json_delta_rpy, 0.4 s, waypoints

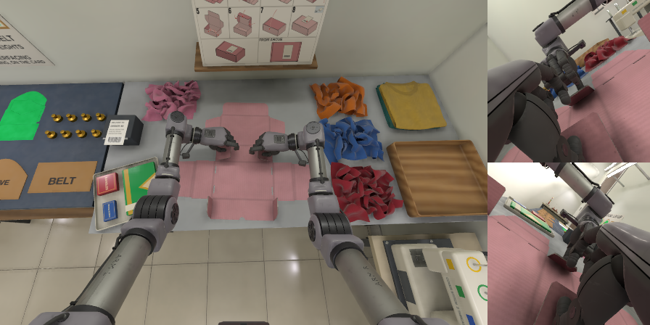R 538 -54 843, 2 56 -83, 2 83 56, 24, tips 15 20 108, 23 74 110, 5 43 74, -11 40 66, -27 37 59. L 557 50 843, -2 -56 -83, 3 83 -56, 26, tips 15 -19 109, 23 -75 110, 5 -44 74, -11 -40 66, -27 -37 60. Base. Head 0 69. Camera 216 0 1570, 36 0 -93, 0 -100 0

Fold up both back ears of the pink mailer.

{"right": {"position": {"x": 0.2, "y": 13.2, "z": -25.9}, "rotation": {"roll": -0.9, "pitch": 0.0, "yaw": 0.0}, "grip": 0.28, "thumb": {"thumb_x": -0.2, "thumb_y": -3.4, "thumb_z": -0.2}, "index": {"index_x": 0.1, "index_y": 0.4, "index_z": 0.0}, "middle": {"middle_x": 0.0, "middle_y": 0.0, "middle_z": 0.4}, "ring": {"ring_x": 0.0, "ring_y": -0.1, "ring_z": 0.0}, "little": {"little_x": 0.0, "little_y": 0.0, "little_z": 0.5}}, "left": {"position": {"x": -0.6, "y": -13.6, "z": -25.8}, "rotation": {"roll": 1.0, "pitch": -0.2, "yaw": 0.0}, "grip": 0.28, "thumb": {"thumb_x": 0.0, "thumb_y": 1.4, "thumb_z": -0.7}, "index": {"index_x": -0.1, "index_y": -0.2, "index_z": 0.7}, "middle": {"middle_x": 0.0, "middle_y": 0.0, "middle_z": -0.3}, "ring": {"ring_x": 0.0, "ring_y": 0.0, "ring_z": -0.6}, "little": {"little_x": 0.0, "little_y": 0.0, "little_z": 0.1}}, "head": {"pan": -0.1, "tilt": 0.0}}
